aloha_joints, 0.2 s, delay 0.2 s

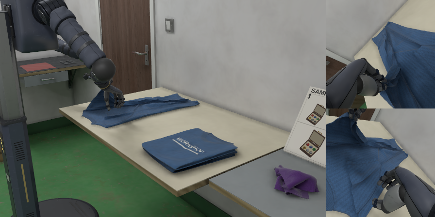R joints 23 46 -78 116 -2 -59 68, 364 -124 895, -1 0 -100, 95 30 -1, 36, tips 15 21 125, 21 72 125, 4 73 125, -12 73 122, -28 75 110. L joints 39 44 -80 108 11 -58 69, 466 135 928, 2 0 -100, -98 21 -2, 0, tips 15 -38 126, 22 -51 126, 3 -51 126, -13 -47 122, -28 -49 109. Torso joints 899. Base. Camera -461 -1734 1489, 55 77 -32, 81 -59 -2
[0.678, 0.768, -1.401, 1.891, 0.186, -1.011, 1.196, 0.00, 0.015, -0.038, 0.126, 0.022, -0.051, 0.126, 0.003, -0.051, 0.126, -0.013, -0.047, 0.122, -0.028, -0.049, 0.109, 0.399, 0.806, -1.360, 2.031, -0.042, -1.025, 1.186, 0.38, 0.015, 0.021, 0.125, 0.021, 0.072, 0.125, 0.004, 0.073, 0.125, -0.012, 0.073, 0.122, -0.028, 0.075, 0.110, 0.899, 0.000, 0.000, 0.000]

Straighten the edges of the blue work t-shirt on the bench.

[0.678, 0.769, -1.401, 1.891, 0.186, -1.011, 1.196, 0.01, 0.017, -0.062, 0.117, 0.020, -0.038, 0.121, 0.005, -0.045, 0.123, -0.013, -0.048, 0.122, -0.028, -0.050, 0.109, 0.403, 0.788, -1.356, 2.020, -0.041, -1.033, 1.183, 0.39, 0.015, 0.019, 0.124, 0.021, 0.074, 0.125, 0.004, 0.075, 0.125, -0.012, 0.075, 0.122, -0.027, 0.077, 0.110, 0.899, 0.000, 0.000, 0.000]
